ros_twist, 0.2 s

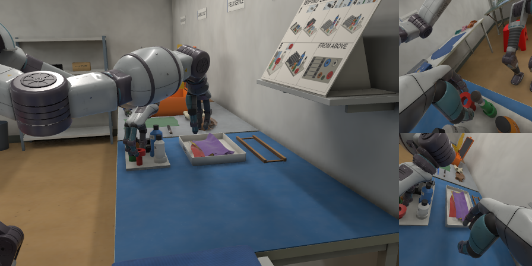R 854 -41 173, 0 1 -100, 39 92 0, 44, tips 21 26 153, 30 90 154, 5 90 154. L 637 54 73, -2 -4 -100, 44 90 -5, 46, tips 22 -24 154, 30 -90 155, 6 -91 155. Base. Camera 765 -1241 455, 7 97 -25, 100 -8 -2

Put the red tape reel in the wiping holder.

right_twist: {linear: {x: 0.000, y: 0.000, z: 0.000}, angular: {x: 0.00, y: 0.00, z: 0.00}}
right_gripper: {position: 0.044}
right_thumb: {thumb_x: 0.000, thumb_y: 0.000, thumb_z: 0.000}
right_index: {index_x: 0.000, index_y: 0.000, index_z: 0.000}
right_middle: {middle_x: 0.000, middle_y: 0.000, middle_z: 0.000}
left_twist: {linear: {x: -0.001, y: 0.005, z: -0.005}, angular: {x: 0.06, y: -0.05, z: 0.00}}
left_gripper: {position: 0.042}
left_thumb: {thumb_x: 0.000, thumb_y: 0.000, thumb_z: 0.000}
left_index: {index_x: 0.000, index_y: 0.000, index_z: 0.000}
left_middle: {middle_x: 0.000, middle_y: 0.000, middle_z: 0.000}
cmd_vel: {linear: {x: 0.000, y: 0.000}, angular: {z: 0.00}}
